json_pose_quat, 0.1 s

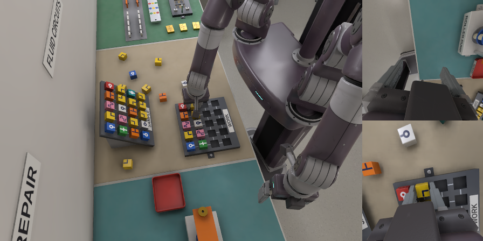R 333 -71 30, -5 -25 -97, -98 17 0, 35. L 266 401 167, -1 -1 -100, 91 -42 0, 94. Base. Camera 572 498 868, -17 -52 -84, -94 34 -2
{"right": {"position": [0.333, -0.071, 0.030], "rotation": [0.100, 0.637, -0.760, 0.083], "gripper": 0.035}, "left": {"position": [0.266, 0.401, 0.167], "rotation": [0.003, 0.844, 0.536, -0.006], "gripper": 0.094}, "base": [0.000, 0.000, 0.000]}

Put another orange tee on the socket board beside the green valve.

{"right": {"position": [0.333, -0.072, 0.048], "rotation": [0.099, 0.638, -0.759, 0.084]}}
